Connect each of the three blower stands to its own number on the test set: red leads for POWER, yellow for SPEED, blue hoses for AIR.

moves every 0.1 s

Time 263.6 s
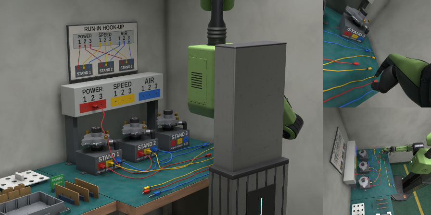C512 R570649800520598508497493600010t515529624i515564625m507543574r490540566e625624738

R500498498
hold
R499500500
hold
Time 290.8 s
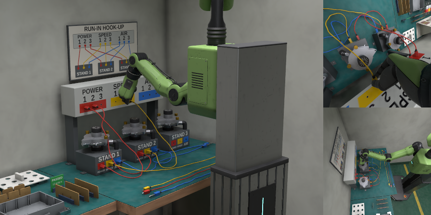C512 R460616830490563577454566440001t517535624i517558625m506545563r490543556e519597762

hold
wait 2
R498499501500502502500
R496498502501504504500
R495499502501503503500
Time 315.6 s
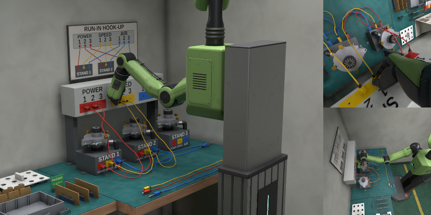C512 R448616825492562578454567442001t517537624i516561626m506545562r490543556e510598762

Rt500498500i500502500
Rt500497499i500503499
hold
hold
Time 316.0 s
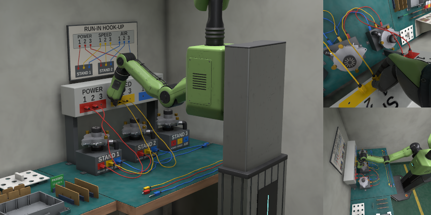C512 R447616825492562578454567442005t517534623i516564625m506545562r490543556e510598763

Rt500497501i500499501m500500502r500499503
R501498496t499497501m500498507r500498506
R502494491499500500500i499499500m500499505r500497507
R506490486498500500500m500500507r500499505
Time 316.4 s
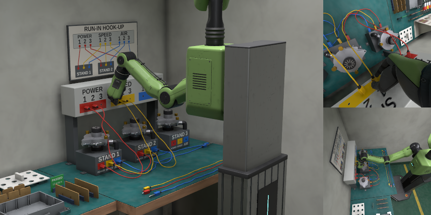C512 R448614823492562578454567442007t516531624i516563626m506543568r490540563e510599762

R514486482498501500500t499499500m500500505r500499504
R525487481499502500500m500500505
R537491484501504501500r500500502
R545496489504506503500
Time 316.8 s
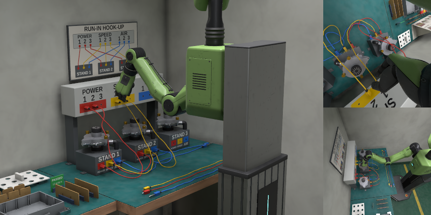C512 R461609815494562579450566444008t516530624i515563625m506543573r490540566e513606759

R547501494509507507500
R544504498512510512500m500500501
R540503501513514516500
R534501502511516518500
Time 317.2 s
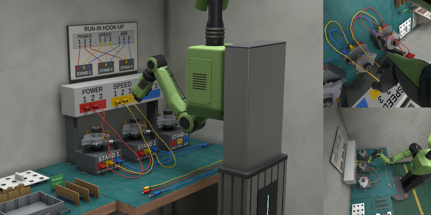C512 R479610815497546589429561466008t515530624i515563625m506543574r490540566e530623756

R528498503508516520500
R524497504504517520500
R523498503500518520500
R524501502496519518500
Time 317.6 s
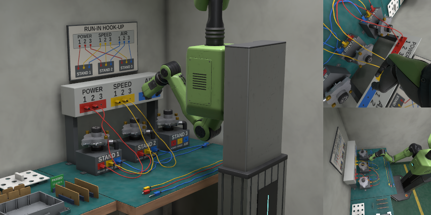C512 R490609816507544589408537490008t515530624i515563625m506543574r490540566e546631755

R526506502492519515500
R528510503489521511500
R530512505487522507500
R534514508486523502500
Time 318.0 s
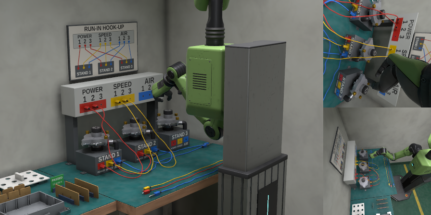C512 R504614817527561575404523516008t515530624i515563625m506543574r490540566e556630759

R538516511487524497500
R541519517489524495500
R543523524492524495500
R543527530497523497500
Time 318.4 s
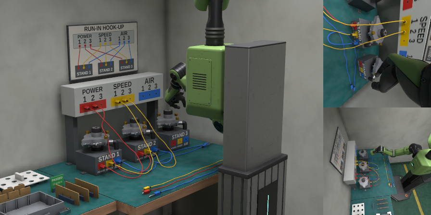C512 R520622824552568553415533541008t515530624i515563625m506543574r490540566e566626767

R540530534503521502500
R536532536507519507500
R533534537510517511500
R530536538510514513500
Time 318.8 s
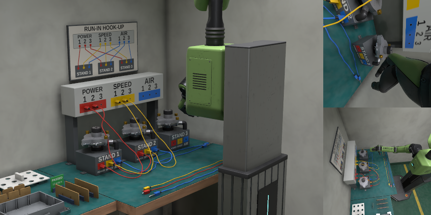C512 R539639842559570540431519570008t515530624i515563625m506543574r490540566e583622769

R527538539509511514500
R524539538507508514500
R521540536505505512500
R516538530502503508500
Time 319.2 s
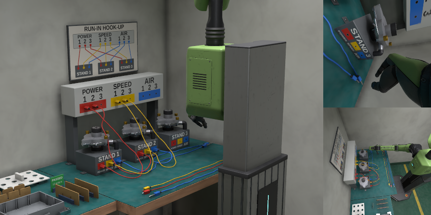C512 R549656858551577539439501579008t515530624i515563625m506543574r490540566e592619769

R511535523500500505500
R505529515
R502521508499498501500
R500513503
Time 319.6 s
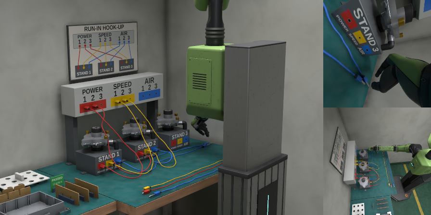C512 R551668864549579538438500579008t515530624i515563625m506543574r490540566e588620770

R499506500500499501500
hold
hold
R500499500
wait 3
R499499500
hold
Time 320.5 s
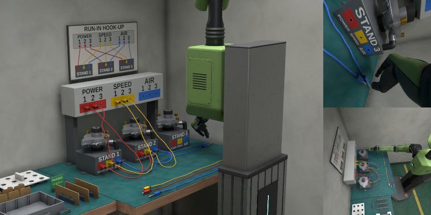C512 R551668864548579539438499578008t515530624i515563625m506543574r490540566e588621769

hold
R500500500
R500500499t500499500i500501500
R498502496
R496505492499499500500
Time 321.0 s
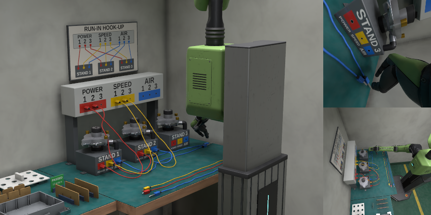C512 R550669863547579538438499578009t515530624i515564625m506543574r490540566e588621769

R492509486498498501500
R490513482498498502500
R490516482497498502500
R491518484497498502500
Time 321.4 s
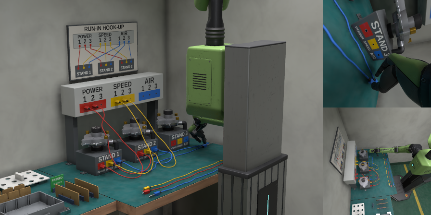C512 R546675856544582537435501576009t515529624i515564625m506543574r490540566e589624765

R493516490
R497513496498499501500
R503507503500500500500
R508502509501501499500
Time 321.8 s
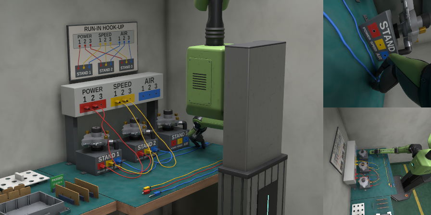C512 R546679855543583536435501576009t515529624i515564625m506543574r490540566e588625764

R510500512
R510500511502501499500
R510500505
R509500497
